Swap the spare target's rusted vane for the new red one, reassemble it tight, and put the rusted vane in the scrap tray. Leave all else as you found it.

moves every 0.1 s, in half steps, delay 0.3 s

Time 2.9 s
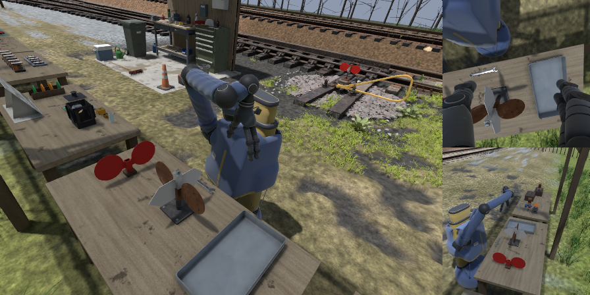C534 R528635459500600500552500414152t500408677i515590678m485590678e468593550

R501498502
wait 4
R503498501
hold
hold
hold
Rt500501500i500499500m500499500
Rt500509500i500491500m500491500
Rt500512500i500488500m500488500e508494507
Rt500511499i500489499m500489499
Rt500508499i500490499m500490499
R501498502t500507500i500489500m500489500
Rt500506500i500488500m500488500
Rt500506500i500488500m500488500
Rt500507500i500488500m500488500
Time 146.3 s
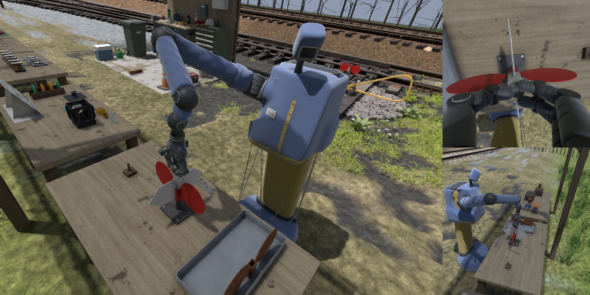C534 R459670451495600507447491585006t500483659i515511660m485513661e436552545

R498500501496602500500
R498500501496598502500
R498500501498598501500
R498500501498598501500e486526518
R498500501496598502500e493512517
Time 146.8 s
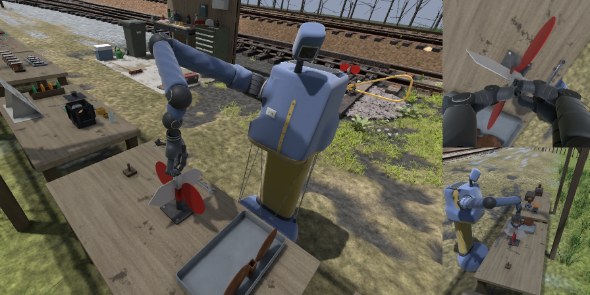C534 R459670451502600505537495593006t500484659i515511660m485514660e432559549

R501500502497594504500e502488513
R501500502499594503500
R501500502499594503500e497506504
R501500502500596504500
R501500502500596504500
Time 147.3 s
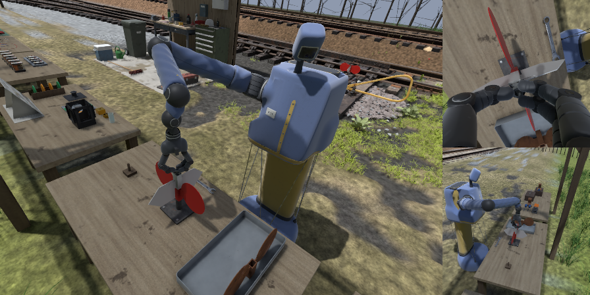C534 R459670451503600501595497531006t500484659i515511660m485514660e430561553

R501500502501594502500e504492498
R501500502500592500500e509480500
R501500502500592500500
R501500502500594500500e494516501
R501500502500596500500
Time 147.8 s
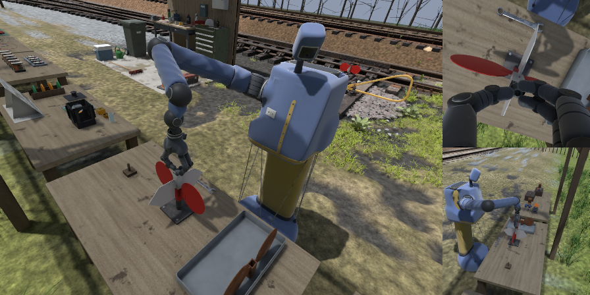C534 R459670452500600500586500449006t500484659i515512660m485514660e429562553

R501500502500594500500e495514498
R501500502500592500500e505488497
R501500502500594500500e507486496
R502500499500596500500
R501498502500590500500t500504498i500497499m500494497e495516498
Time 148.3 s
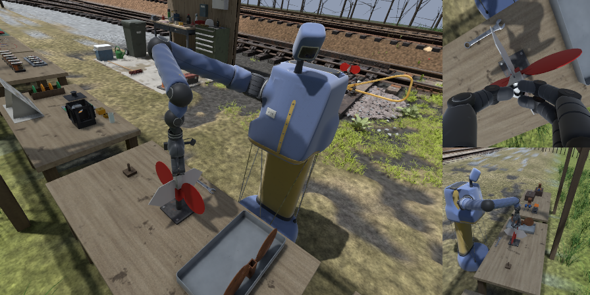C534 R459670452500600500519500402006t500484659i515511660m485514660e429563553

R501496502502558499500t500501499i500499500m500498499e501500497
R501494502500524500500t500499500i500501500m500501500e506486499
R501494502500506500500t500498500i500503500m500503500e507482501
R501494502500494500500t500497500i500504500m500504500e509480500
R499494503500460500500t500496500i500505500m500505500e509482500
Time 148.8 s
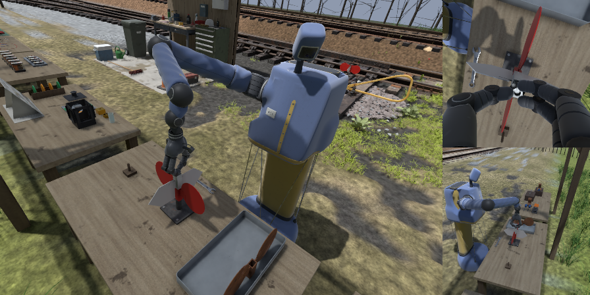C534 R460670452500600500447500415006t500483659i515511660m485514660e430561553

R499496503500424500500t500495500i500510500m500506500
R501496502500406500500i500510500e506486499
R500498500501404502500i500506500
R502496499501402502500i500501500e509482496
R502498499500402500500
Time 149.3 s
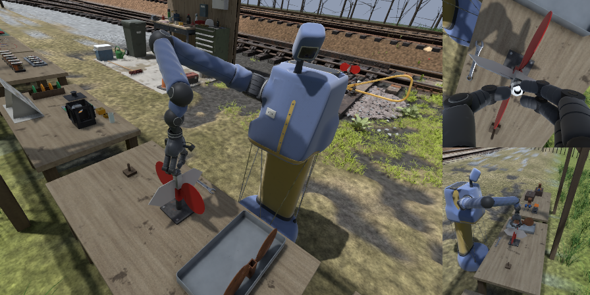C534 R459670452500600500471500404017t500479659i515517660m485519660e432556553

R499496498500404500500i500498500e509484500
R499496498500404500500
R502496499500406500500e511482495
R504498498500408500500e501496497
R504498498501408502500
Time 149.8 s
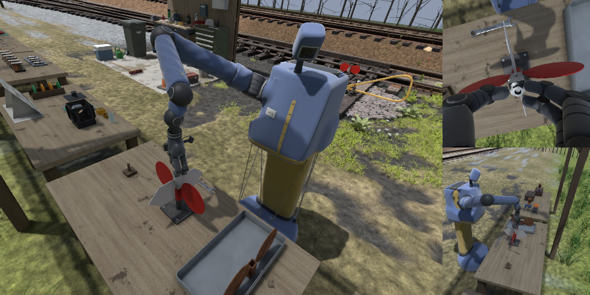C534 R458670452500600500556500417023t500476659i515522660m485522661e435550553

R501498497500406500500
R503496496500402500500
R504496498500400500500e512482496
R504498500501398502500
R505496497500398500500e515478495
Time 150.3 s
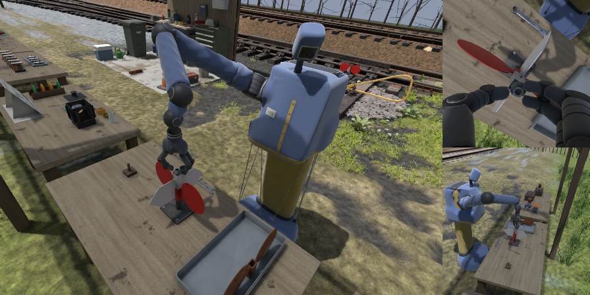C534 R458670451500600501599500488023t500476659i515521660m485522661e436547552

R505498497500398500500
R504498498500398500500e513478496
R504498500498398501500
R506496499498400501500e515478495
R506496499500398500500
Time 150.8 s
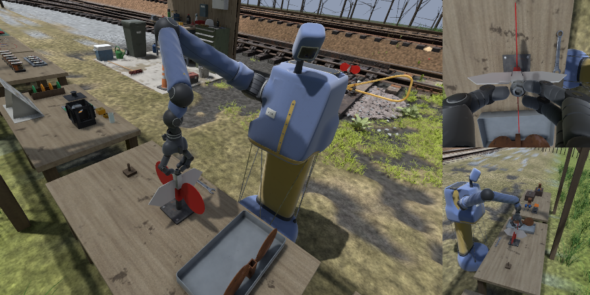C534 R459670451500600501569499573023t500476659i515521660m485522661e440541550

R504496500500398500500
R504498500500398500500e518478491
R504498503501398502500
R507494501500398500500
R505496502500398500500e519478493
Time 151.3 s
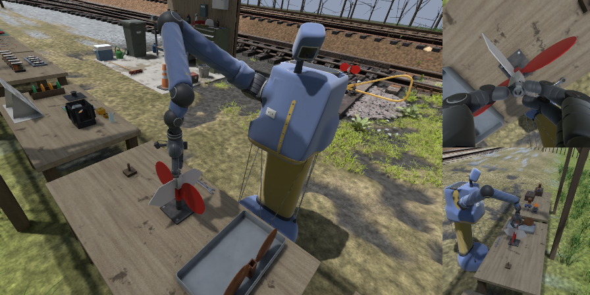C534 R459670450500600500483500598023t500476659i515521660m485522661e445535549

R504498503500400500500
R505498502500400500500e522476491
R504498503500398500500
R504496503500420500500t500505500i500495500m500494500
R503500501500460500500e495506498
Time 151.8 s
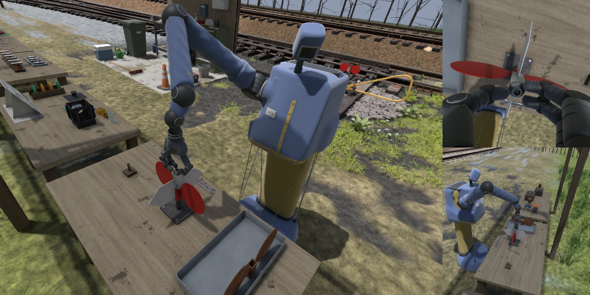C534 R459669451500600500411500545023t500476659i515521660m485522661e451527547

R503502501t500505500i500495500
Rt500504500i500495500m500494500
Rt500503500i500495500m500494500
Rt500498500i500495500m500494500
Ri500495499m500494499
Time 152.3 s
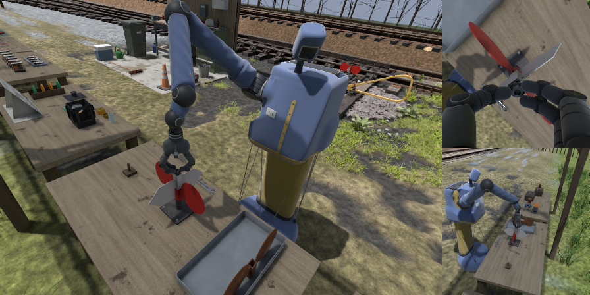C534 R460670451500600500400500492013t500481659i515517660m485517661e454525546

Rt500501499i500499499m500499499
Rt500504498i500498498m500497498
R504498500500522500500t500507497i500497498m500496497e476526505
R504498498500560500500t500507497i500495497m500495497
R502500499500590500500m500494496
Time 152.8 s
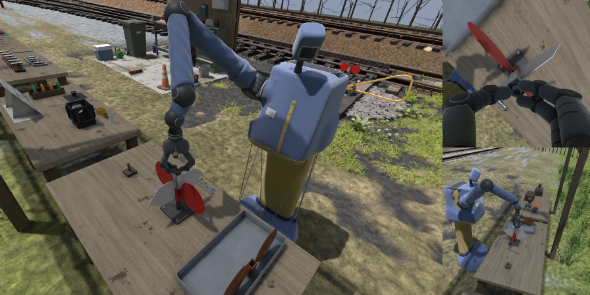C534 R459670451500600500400500492009t500481659i515512661m485511661e454525546

R503500496500602500500i500495497m500493496
R503498496500604500500
R501498497500602500500m500493497e478530504
R501498497501602502500
R501498497501602502500
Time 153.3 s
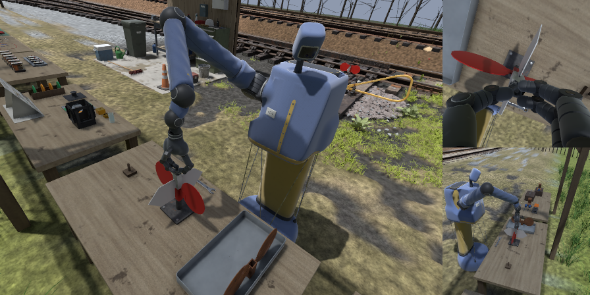C534 R460670451500600500412500547006t500484658i515512660m485512660e447532548

R499500498498602501500e479532506
R499498498498602501500
R497498499500604500500
R497500499500604500500e480530505
R497500499500604500500
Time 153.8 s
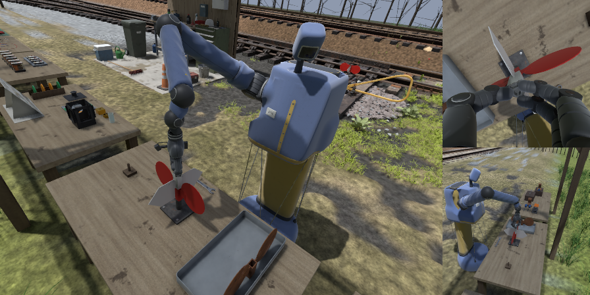C534 R459670451500600500484500599006t500484658i515512660m485512661e442538549

R497500499500602500500e482528504
R498498501500602500500
R498500501501600502500e485526505
R498500501500600500500
R499498503500600500500e486524507
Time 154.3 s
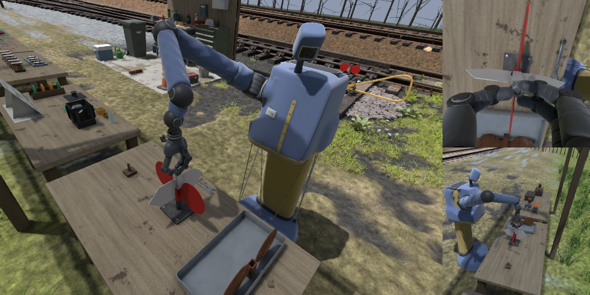C534 R459670451501600500570499571006t500484658i515513660m485513661e438545551

R499500503500598500500
R499500503501598502500
R499500503501598502500e488522504
R501500502500600500500
R501500502500600500500e488522504
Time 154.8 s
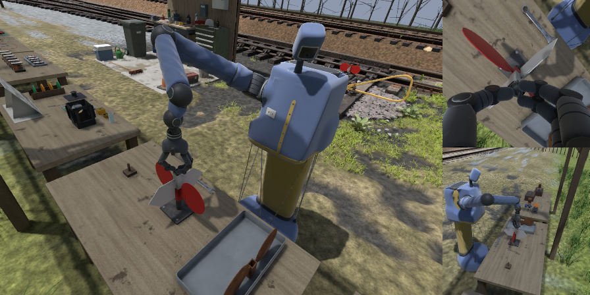C534 R459670451501600500599499488006t500484658i515513660m485513661e434551552

R501500502500600500500t500504499m500491495
R501500502500598500500
R501500502500598500500e490522503
R501498502500598500500
R503498501500598500500e493518499
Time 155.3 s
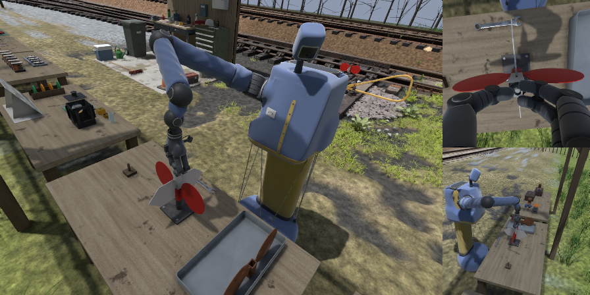C534 R459670452500600500553500415006t500484658i515513660m485513661e432556553

R503500501500600500500
R503498501500590500500t500503499i500496498m500494496e495516498
R503498501500556500500t500501500i500499500m500498499e500502500
R501496502t500499500i500501500m500501500e505488502
Rt500498500i500503500m500503500e507482501
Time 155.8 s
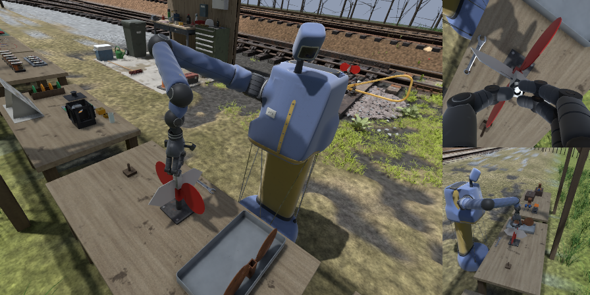C534 R459670452500600500467500406006t500484658i515513660m485512661e430561553

R501496502500490500500t500496500i500504500m500504500e507482501
R501496502500456500500t500495500i500506500m500506500e507482501
R501496502500422500500t500495500i500508499m500508499
R500496500500406500500e506486499
R500498500500402500500i500503500m500504499
